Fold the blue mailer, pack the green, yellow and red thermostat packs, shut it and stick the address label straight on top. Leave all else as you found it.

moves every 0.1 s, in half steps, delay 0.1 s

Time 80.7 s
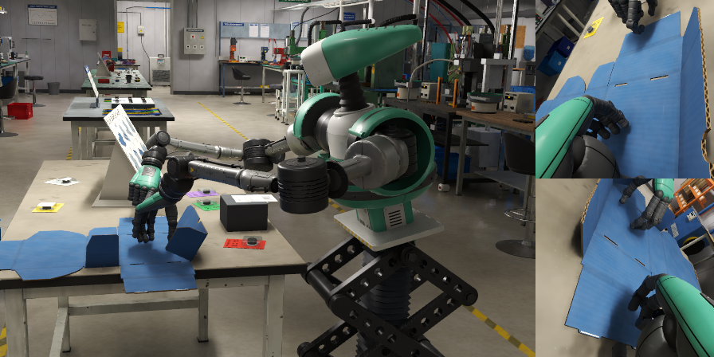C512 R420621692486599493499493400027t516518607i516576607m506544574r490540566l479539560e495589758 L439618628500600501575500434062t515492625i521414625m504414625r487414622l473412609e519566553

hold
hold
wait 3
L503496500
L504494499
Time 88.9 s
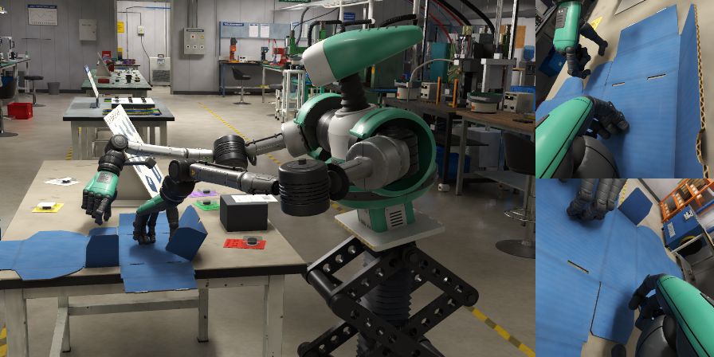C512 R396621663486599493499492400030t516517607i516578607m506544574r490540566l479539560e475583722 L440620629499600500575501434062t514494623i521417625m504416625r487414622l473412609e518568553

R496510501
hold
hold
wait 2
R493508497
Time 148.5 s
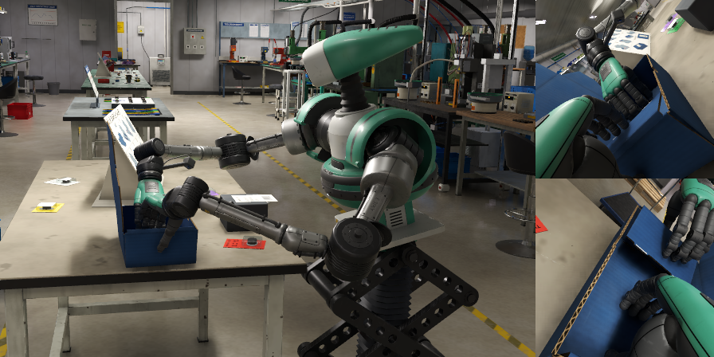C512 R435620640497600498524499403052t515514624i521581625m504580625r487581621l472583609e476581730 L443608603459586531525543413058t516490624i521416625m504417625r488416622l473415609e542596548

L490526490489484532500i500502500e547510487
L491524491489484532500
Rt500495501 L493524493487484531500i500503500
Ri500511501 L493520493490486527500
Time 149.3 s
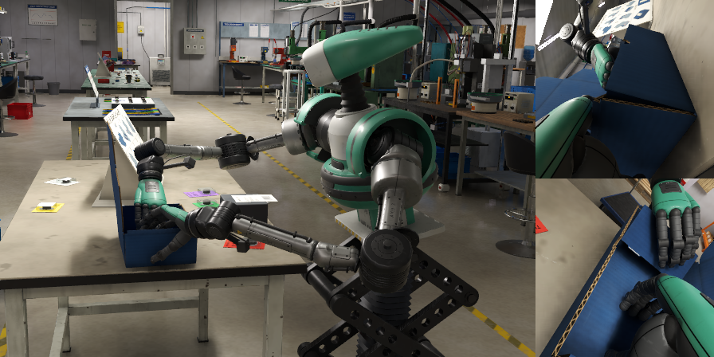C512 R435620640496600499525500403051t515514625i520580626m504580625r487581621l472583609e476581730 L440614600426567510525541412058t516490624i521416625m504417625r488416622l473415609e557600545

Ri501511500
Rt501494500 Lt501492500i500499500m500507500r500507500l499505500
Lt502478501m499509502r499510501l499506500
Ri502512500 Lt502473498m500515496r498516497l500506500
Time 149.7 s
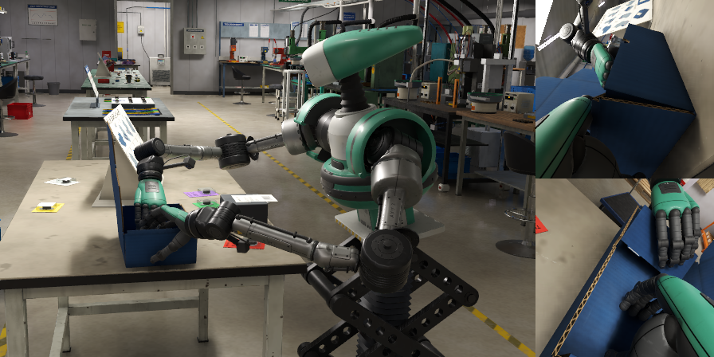C512 R435620640497600498525499403052t515514625i521580626m504580625r487581621l472583609e476581730 L440614600426567510525541412054t516486624i521415625m504420626r488420622l472418609e558601545

Lt503472495i500513500m500516495r499515497l501504500
Lt504467491i501507502m501514496r501515496
Rt501495500i501513500 Lt503468490i501516498r501514495
Lt502469490i501516497m500507498r501514494
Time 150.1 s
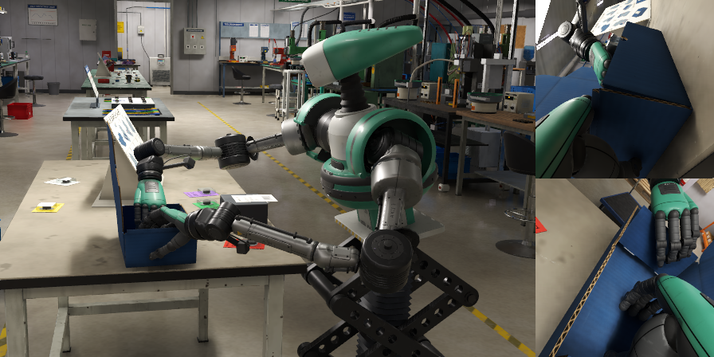C512 R435620639497600499524499403052t515513625i521579625m504580625r487581621l472583609e476581730 L440614599426567509525540412028t517470625i522423626m504432623r486433620l472423609e558600545

Lt501468489i500516497
Lt501468488i499515495
Li499515495
Rt500496500i501514499 Lr502513495
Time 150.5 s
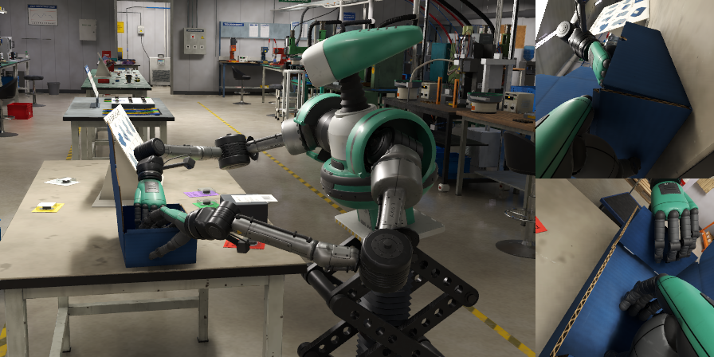C512 R435620640497600498525499403052t515513624i521579625m504580625r487581621l472583609e476581730 L440614599427568509526539412020t516470625i523436624m504434623r486434619l472424609e557600545

Lm500505498
Lm500507497
Ri501513500
Ri501511501 L493506505
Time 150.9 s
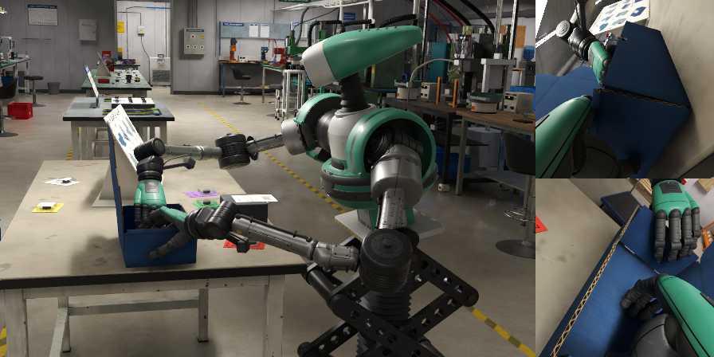C512 R435620640496600499524500403054t515513624i521583624m504580625r487581621l472583609e476581730 L440614599427568509526539412019t515470626i523437624m504435623r486435619l472424609e557600545

L493512505
Ri500508501m500501501 L493516505
R500540503 L493522505
Rt501496501i501507501 L492526506
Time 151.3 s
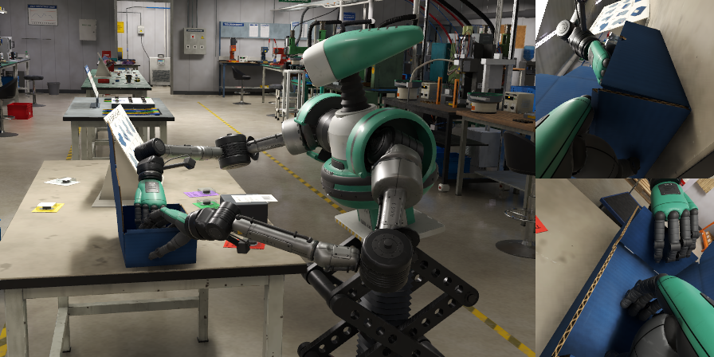C512 R435620640496600498524499403054t515513624i521583625m504580625r487581621l472583609e476581730 L440615599427568509526539412017t515469625i523438623m504435623r486435619l472424609e557600545

Ri501507501 L493532507
Ri501506501 L491536509
Rt501502500i501501500m500499499 L491540511
Rt501508499i501497499m500498499 L489540512m500505497
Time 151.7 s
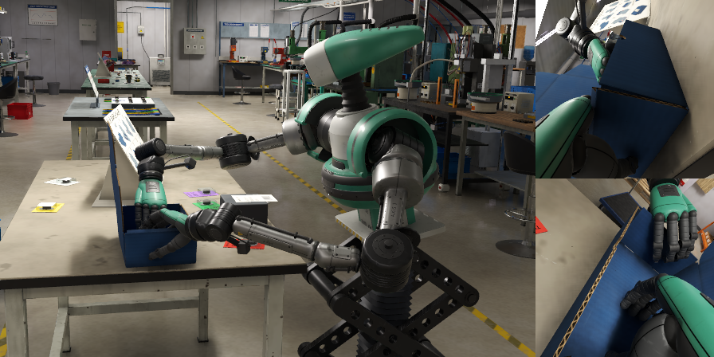C512 R436620640496600498524499403054t514513624i520583626m504581626r487581621l472583609e476582730 L440615599427568509527540412012t513467625i523442622m504438622r486435619l472424609e558600545

R497542502t502513498i501494499m500497499 L490542514i499507497m500507496
R497542502t502513499 L489542515i499507497m501508496
Rt502512499 L488540518i499508496m501508496
Rt502507500i501495501 L487540516i499508496m501508496
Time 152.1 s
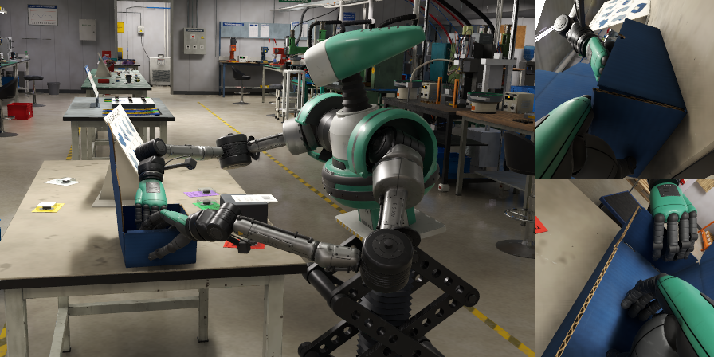C512 R436620639496600499524500403050t514516624i520582624m504578625r487581621l472583609e476582729 L441616599428569508529540413006t511467624i522448620m504442619r486437619l472424609e557600545

Rt502503501i501496501m500501501 L487540516i499509495
R496542505t501501501i501497501
Rt501500500m500502500
Rt501499500i501498500
hold
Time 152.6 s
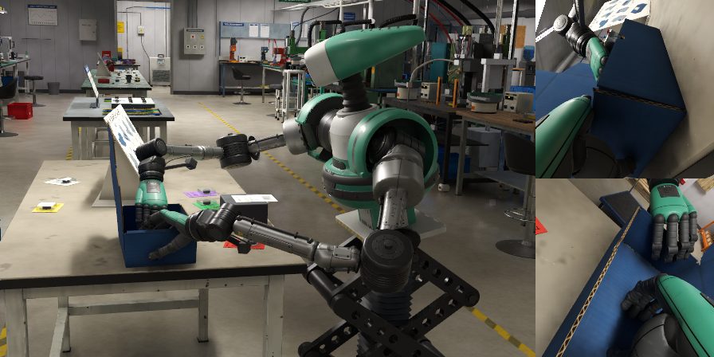C512 R436620639496600499524500403049t514517624i520581625m504579625r487581621l472583609e476582730 L441616599428569508529540413006t511467624i522449619m504443619r486438619l472424609e557600545

Rt501499501i501499501
L487542516t504482494i499505497m500505497r501506498
Rt502498501 L487544516
R495544506
L489544515t505481495
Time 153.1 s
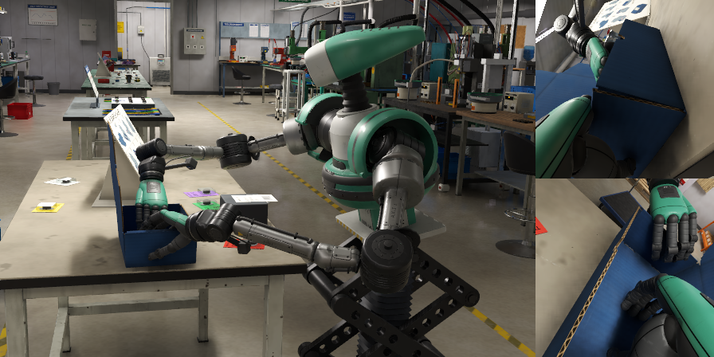C512 R436620639496600499524500403049t513517624i519581625m504580625r487581621l472583609e476582730 L441616599428569508528540413006t510468624i522450619m504444619r487438619l472424609e557601546

hold
hold
L489538515t505482496
L489532515t502492498i500502499m500502499r500502499
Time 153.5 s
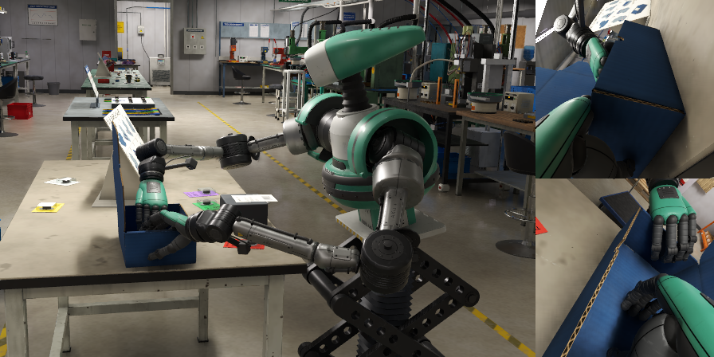C512 R436620639496600498524500403049t513517624i519581625m504580625r487581621l472583609e476582730 L441616599428569509528540413006t509469624i522450619m504444619r487439618l472424609e557601546

L491524516501504504500t501500500i500499500m500499500r500499500
L493514517500504503500t500501499l500499500
L494500516498506501500t501500500i500497501m500497501r500497500l500498500
L496484515498506497500t501500500i501497501m500497501r500497500l500497500
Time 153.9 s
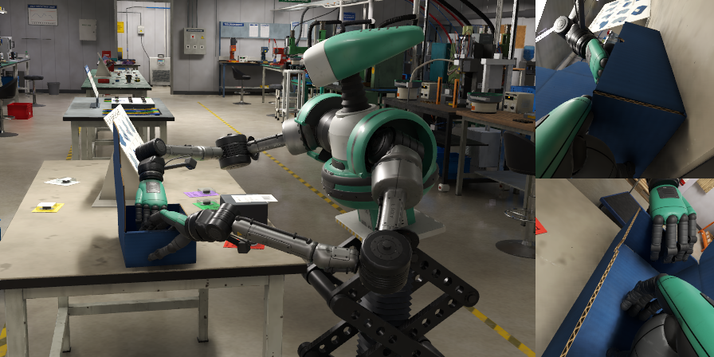C512 R436620639496600499524500403049t514516624i520581625m504580625r487581621l472583609e476582730 L441616600429570509528540413011t507472624i522450618m504444618r487439618l472423609e557601546

L494464509497508485500t502499500i501496501m500496501r500496500l500495500
R496542508 L495448503496512473500t505505499i501484504m500487503r500489502l500490500
L496446501496512466500t507510499i500476506m500481505r500485503l501488499
L497452500494510463500t508511499i499479505m500483505r500486502l501492499
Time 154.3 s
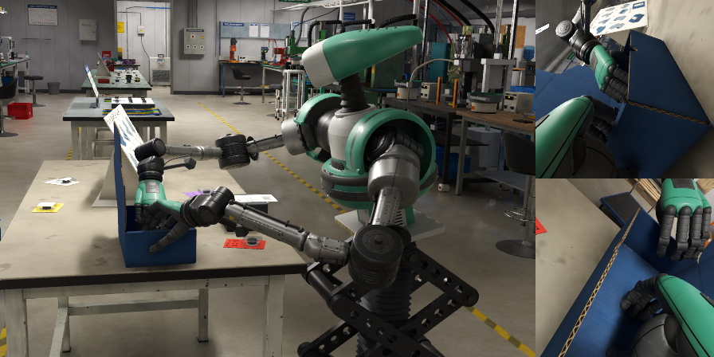C512 R436620639496600499524500403049t515517624i520581625m504580625r487581621l472583609e476582730 L441610601438577512526535410024t509480625i523443621m504437620r487433619l472417610e551597545

L498458497492510461500t504506500i498488502r501493501l501498500
L499462496492508461500t501501500i498495500l500502501
L500460500495502462500t499498500
L504458502495494462500m500499500l500503500
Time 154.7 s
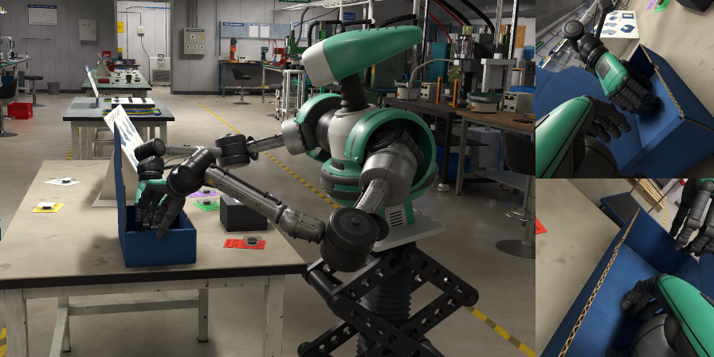C512 R436620639496600499525499403049t515517624i520581625m504580625r487581621l472583609e476581729 L443600601461591511528523407052t516489624i522421625m504421625r488420621l472410609e538589546

L508460504497484468500i500499500l500504500
L509466506499474474500l500503500
L512474506501468480500r500499500l500506500
L512478506501466484500l499499499
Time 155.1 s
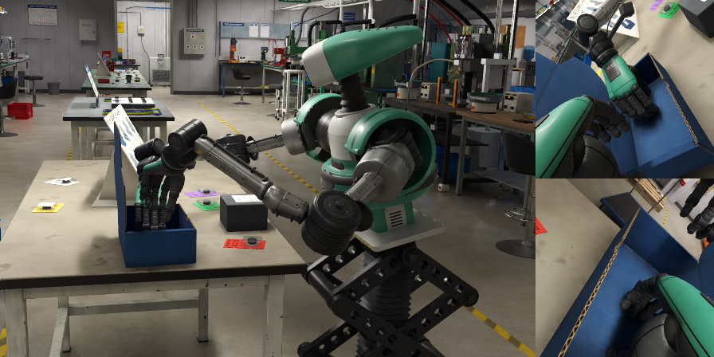C512 R436620639496600499525499403049t515517624i520581625m504580625r487581621l472583609e476581729 L446592602482598506541513410052t515487624i521420625m504420625r488420621l473417611e531582547

L511484505502468489500l499498498e511482488
L508488504501472492500
L504494502501482494500
hold
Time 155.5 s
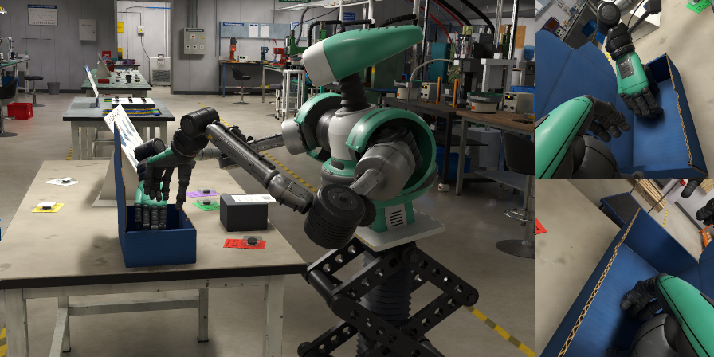C512 R436620639496600499525499403049t515517624i520581625m504580625r487581621l472583609e476581729 L450587603490599504562509422052t515487624i521420625m504420625r488419621l473419610e532579545

hold
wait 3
L493504500
hold
hold
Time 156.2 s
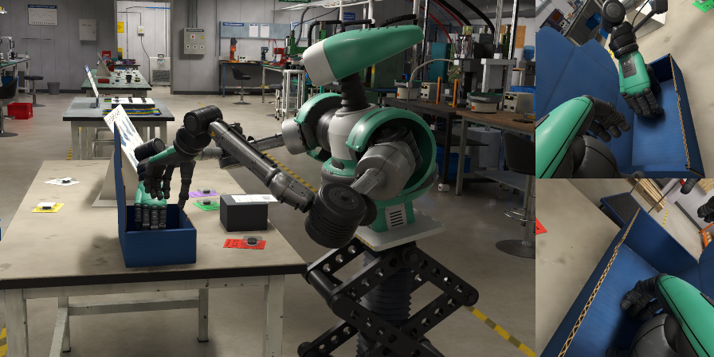C512 R436620639496600499525499403049t515517624i520581625m504580625r487581621l472583609e476581729 L450586603491599504564509424052t515487624i521420625m504420625r488419621l472417609e533579545

hold
Lt500501500i500498500
Lt500506501i501492501m500496500r500506499l500501500
Lt500515501i501485501m501487501r500526488l503517498
Lt500521500i502479500m502479501r501537468l506538483
Lt500519498i502485499m502479500r503533455l506541461
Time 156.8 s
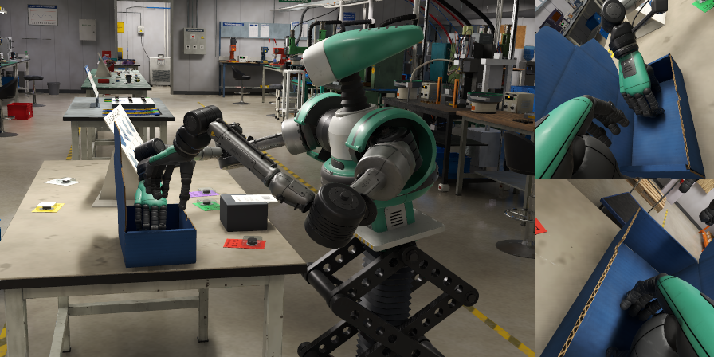C512 R436620639497600499525499403049t515517624i520581625m504580625r487581621l472583609e476581729 L450586603491599504564509424072t515497625i522408626m504411626r488437614l474428609e532579545

Li501491499r501515459l504524458
Li501496499l500506470
Lr500499491l500499487
Lr501500498
